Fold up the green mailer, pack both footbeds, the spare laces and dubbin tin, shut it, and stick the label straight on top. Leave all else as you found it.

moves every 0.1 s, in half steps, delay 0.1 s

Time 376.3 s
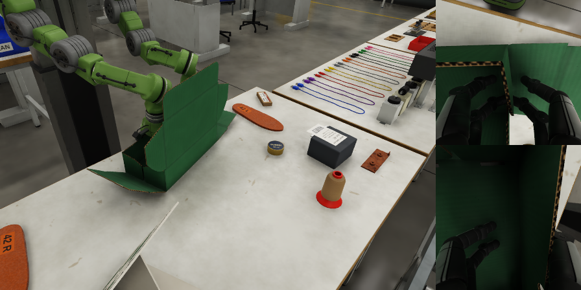C537 R449663451489599507416487553047t519473642i518536646m482538646r482476643e388588478 L481661486512599491554501584040t518528646i518472647m482493642r482506641e424601550

hold
hold
hold
Lt500482501i500510502
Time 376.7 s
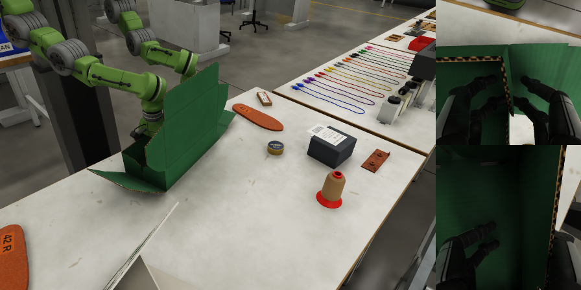C537 R448663451494600505416492554048t519473643i518536646m482537646r482476643e384591480 L481661486512599491554501584040t518528646i518472647m482493642r482506641e424601549

Lt500481500i500519494
Lt500486500i500519494
Lt500493499i500519493
Li500516494
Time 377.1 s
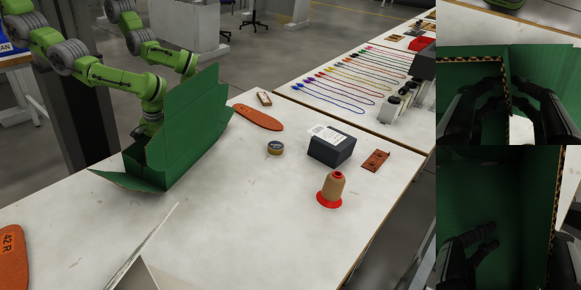C537 R448663451493600505416492554048t519473643i518536646m482537646r482476643e384591480 L481661486512599491554501584005t518511647i518490642m482493642r482506641e424601549

Li500514494
Lt500496499i500516491
hold
hold
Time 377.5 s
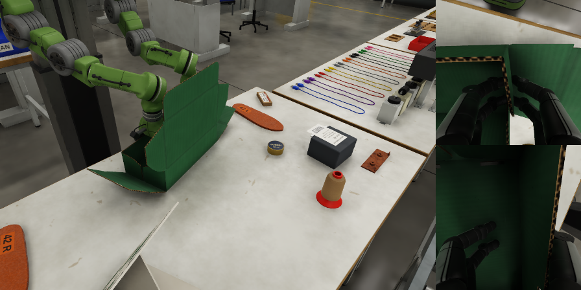C537 R448663451493600505416492554048t519473643i518536646m482537646r482476643e384591480 L481661486512599491554501584000t519511647i518496641m482493642r482506641e424601549

hold
hold
R487516505496494495500
R479500507491488486500e445524529 Le500504500
R472490512492490490500t500493502i500501500m500501500r500490502 L498508501502500499500
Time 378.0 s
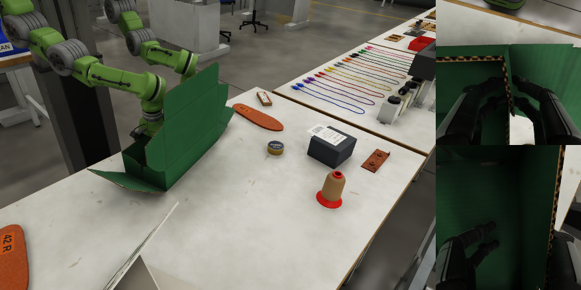C537 R448663451495600504415494553050t519470644i518536646m482536646r482474644e382593481 L481661486512599492554501584000t519511648i518497641m482493642r482506641e424601549

R468486517t500501501m500501500 L499508503
R460488524t500502500i500502500m500502500r500496500
R455494528
R461500528501504502500 L499508503501504502500
